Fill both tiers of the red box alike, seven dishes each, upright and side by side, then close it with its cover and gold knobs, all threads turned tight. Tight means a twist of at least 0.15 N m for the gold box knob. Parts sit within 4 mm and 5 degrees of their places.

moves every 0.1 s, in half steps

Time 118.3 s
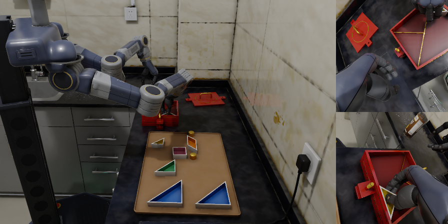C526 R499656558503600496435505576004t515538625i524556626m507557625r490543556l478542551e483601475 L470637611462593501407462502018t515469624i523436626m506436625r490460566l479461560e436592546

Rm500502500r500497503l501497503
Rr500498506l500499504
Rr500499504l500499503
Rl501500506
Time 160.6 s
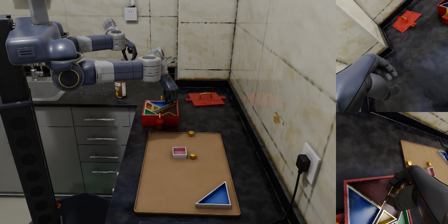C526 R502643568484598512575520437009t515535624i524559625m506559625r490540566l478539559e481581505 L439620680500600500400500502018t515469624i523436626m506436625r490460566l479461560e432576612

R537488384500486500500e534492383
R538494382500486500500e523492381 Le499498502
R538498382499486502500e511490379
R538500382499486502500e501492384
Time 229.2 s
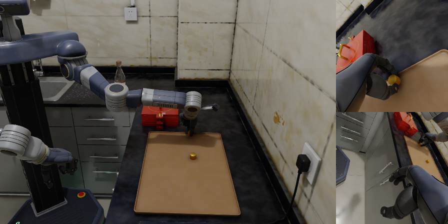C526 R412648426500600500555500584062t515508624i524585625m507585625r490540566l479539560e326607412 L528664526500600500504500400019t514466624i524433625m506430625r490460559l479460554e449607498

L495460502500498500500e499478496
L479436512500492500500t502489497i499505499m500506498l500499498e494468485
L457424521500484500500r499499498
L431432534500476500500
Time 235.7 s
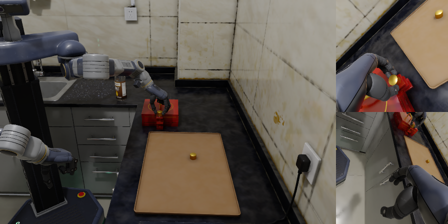C526 R412648426500600500555500584062t515508624i524585625m507585625r490540566l479539560e326607412 L490648546499600499400499501021t514469624i524432625m506433625r490457556l478458550e432573486

L497498501503418499500e422470469
L500496500501432498500t501498499i500501500
L500498500501440498500
L502498501503444499500t501497500i499502500e462536474
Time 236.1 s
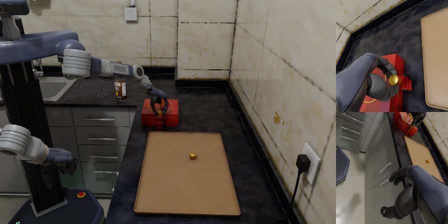C526 R412648426500600500555500584062t515508624i524585625m507585625r490540566l479539560e326607412 L489648546500600499414499449021t515469623i524432625m506433625r490457556l478458550e419568481

L502498501500442500500e469582466
L500498500500436500500
L499498502500434500500i500502500
Re502500501 L501498504500426500500t501496499e510572495
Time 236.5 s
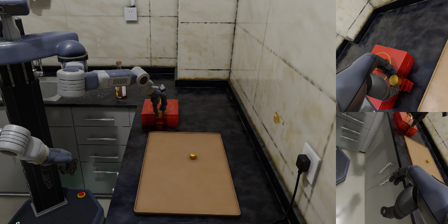C526 R412648426500600500555500584062t515508624i524585625m507585625r490540566l479539560e326607412 L490647546500600500446500416021t514469624i523433625m506433625r490457556l478458550e415586476

L501500504500410500500
L499500504500400500500i500501499e555546519
L499500504500394500500t502494499
L501500504497400501500e584508539
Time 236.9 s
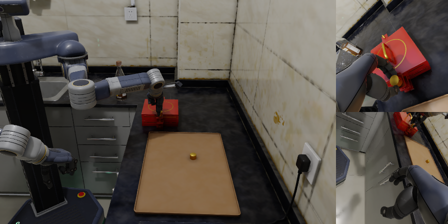C526 R412648426500600500555500584062t515508624i524585625m507585625r490540566l479539560e326607412 L490647546501600501514501401022t513470624i523434625m506433625r490457556l478458550e425596479

L500500506497414501500
L498500506497440501500t504493498
L496500505499470502500t504492498i500499500
hold
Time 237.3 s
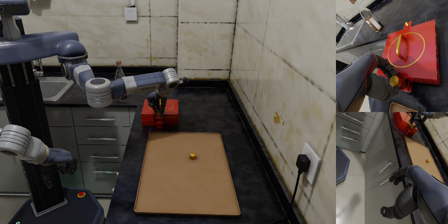C526 R412648426500600500555500584062t515508624i524585625m507585625r490540566l479539560e326607412 L490647546500600501556501417022t513471624i523434625m506433625r490457556l478458550e436597485

L496500505498498499500t504491498
Lt505490498
Lt505490497
L498500506t503498500i500502501m500504501r500503511l501503509
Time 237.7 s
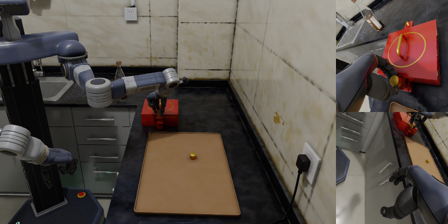C526 R412648426500600500555500584062t515508624i524585625m507585625r490540566l479539560e326607412 L490647546500600501556501417022t514470624i523433625m506433625r490457556l478458550e436597485

L498500506497502501500t501499500
L498500506497504501500t501500500i500503500m500505500
L499500504498506499500i500505500m500506500r500500502e495492496
L497502501498518499500i500505500m500506500
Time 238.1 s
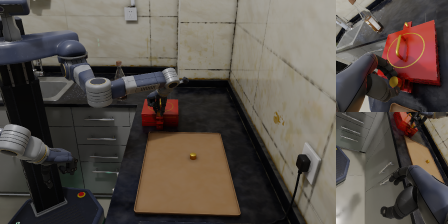C526 R412648426500600500555500584062t515508624i524585625m507585625r490540566l479539560e326608412 L490647546500600501554500416021t514473625i523437625m506438626r490460566l479461559e435596485

L498500499497540501500i500505500m500501500
L498500499500566500500t501495499i500501500m500502499e448506472
L498500499500590500500t500489497i499504498m500505497r500500499l500500499e429498465
L498500499500600500500t500484495i499507497m499508496r500500497l500500497e423480465
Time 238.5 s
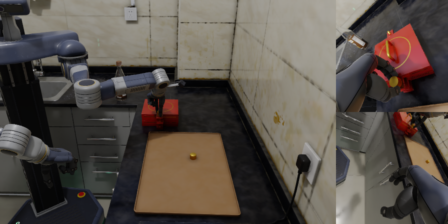C526 R412647426500600500555500584062t515508624i524585625m507585625r490540566l479539560e326607412 L490648546500600500510500400019t515472625i524438626m507440626r490460566l479461559e425596479

L498500499501600498500t500483495i499509497m499509496l501500497
L498498499500594500500r500500497
L497498501500578500500r500500497l501499498e481430500
L498498499498564499500l501500498e498404512
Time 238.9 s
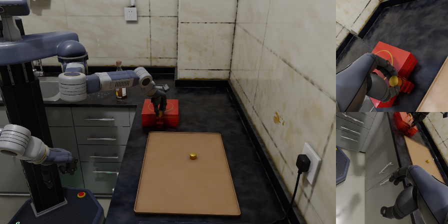C526 R412647426500600500555500584062t515508624i524585625m507585625r490540566l479539560e326607412 L490648546500600500445500417017t515471624i524438626m506440625r490460562l479461556e415585476

L496498499498560499500r500500497l500500498
L496498499498558499500m500508497l500500498e519426525
L496500499500556500500t499485496i498510497r500499497l500500498e523462520
L496500499500554500500
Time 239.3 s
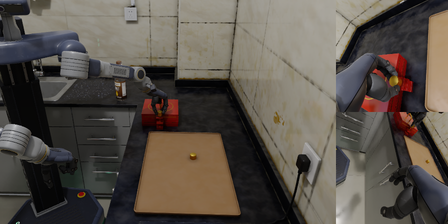C526 R412647426500600500555500584062t515508624i524585625m507585625r490540566l479539560e326607412 L490648547500600500415500448017t515470624i524438626m506440625r490460559l479461553e419569481

L496498499498556499500r500499498l500499498
L496500501497566501500
L496498501498580499500t500486496r499499498
L496498499498590499500e584512545
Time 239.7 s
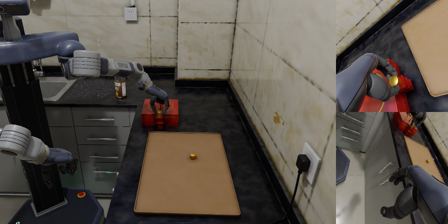C526 R412648426500600500555500584062t515508624i524585625m507585625r490540566l479539560e326607412 L490648546499600501400500495017t515470624i524437626m506440626r490459557l479460551e430570485

L498498499498598499500r499499499l500499500e594506566
L497498501496606501500
L496498501496608501500e583518573
L496498501497600501500e563514568
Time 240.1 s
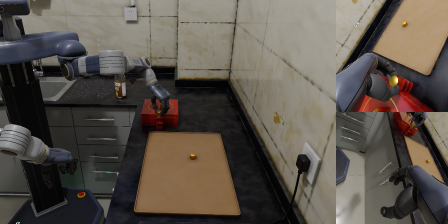C526 R412648426500600500555500584062t515508624i524585625m507585625r490540566l479539560e326607412 L490648546500600501425499566017t514470624i524438626m506440626r490458556l478459551e449573500

L496498501497586501500
L495498502497562501500
L495498502497532501500
hold
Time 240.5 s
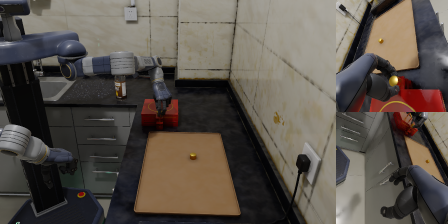C526 R412648426500600500555500584062t515508624i524585625m507585625r490540566l479539560e326607412 L490648546500600500462500593017t514470624i524438626m506440626r490458556l478459551e455576507

hold
L497498501500500500500
hold
hold
hold
L497498501500500500500
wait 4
L495498502500498500500t500492498i499506498m500505498
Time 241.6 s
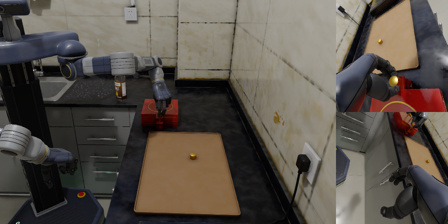C526 R412648426500600500555500584062t515508624i524585625m507585625r490540566l479539560e326607412 L490648546500600500463500593017t514470624i524438626m506440626r490458556l478459551e456576507

L493498502500490500500t500499500i500501500m500501500
L493498502499468502500t500501500i500499500m500499500
L495498502499444502500t500503500i500497500m500498500e475484473
L496498501500420500500t501504500i500496500m500497500
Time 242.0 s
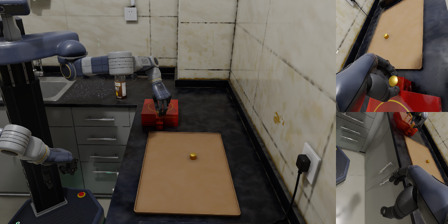C526 R412648426500600500555500584062t515508624i524585625m507585625r490540566l479539560e326607412 L490648546499600500442500582021t513472624i524436626m506436627r490458556l478459551e453574504

L498498499501404498500t501504500i500496500m500498499e439482437
L498498499500396500500t500501500
L496498499500396500500m500497499r500500501l500500501e407490424
L498498499503404499500t500499500r500500503
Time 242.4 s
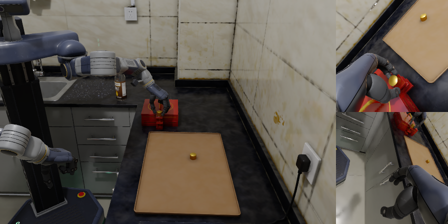C526 R412648426500600500555500584062t515508624i524585625m507585625r490540566l479539560e326607412 L490648546499600499402499520027t514475624i524432626m506434625r490458556l478459551e438571490

L498498499503412499500t501499500r500501503l501502505e408492448
L499498502500422500500r500502507l500501503e426474469
L500498500500436500500l501502504e446468486
L500498500503444499500i499500499r500500504l501502503
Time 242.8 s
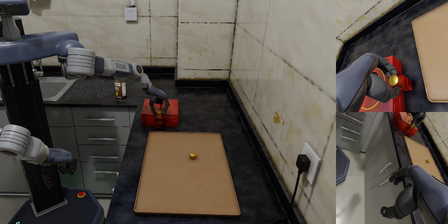C526 R412648426500600500555500584062t515508624i524585625m507585625r490540566l479539560e326607412 L489648546499600499407499462027t515474624i524432626m506432625r490460563l478460556e423567483

L502498501503446499500r500500502l501501503
L503498499500446500500r500500502e471570467
L500498500500442500500e472620459
L499500502500438500500l500499501e482636471
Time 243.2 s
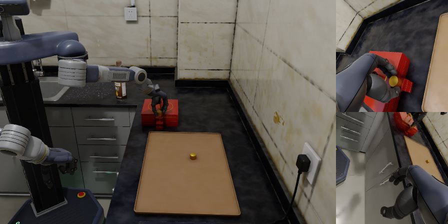C526 R412647426500600500555500584062t515508624i524585625m507585625r490540566l479539560e326607412 L490648546500600500430500428027t515474624i523432625m506432625r490460566l479461558e415580477

L499500502500432500500
L499500502500420500500
L499500502500408500500
L499500502498402499500e563532526
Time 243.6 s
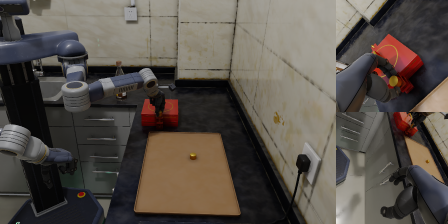C526 R412648426500600500555500584062t515508624i524585625m507585625r490540566l479539560e326607412 L490648546500600501482500402027t515474624i523432625m506432625r490460566l478461559e419598477

L501500503498400499500e574510531
L501498503500412500500
L499498502498430499500e559490531
L497498501498460499500
